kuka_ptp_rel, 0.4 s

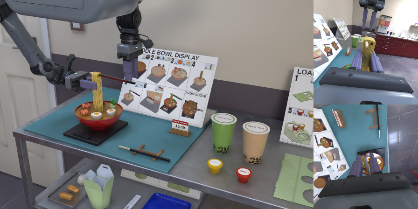R joints 82 -6 -109 90 -72 -8 94, 350 83 1126, 0 -1 -100, -100 -4 0, 24. L joints 31 54 -96 68 21 75 -133, 341 241 1063, 3 -100 1, -100 -3 0, 24. Torso joints 717. Base. Camera -658 -633 1556, 78 47 -40, 52 -86 1

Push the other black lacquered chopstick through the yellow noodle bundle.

R: PTP_REL {A1 2.54, A2 11.14, A3 -4.29, A4 16.82, A5 3.18, A6 -4.37, A7 3.94}
R: GRIP(32.1)
L: PTP_REL {A1 0.12, A2 0.24, A3 -0.12, A4 0.34, A5 0.01, A6 -0.12, A7 0.02}
L: GRIP(0.0)
SET_torso({t1 -1.1})
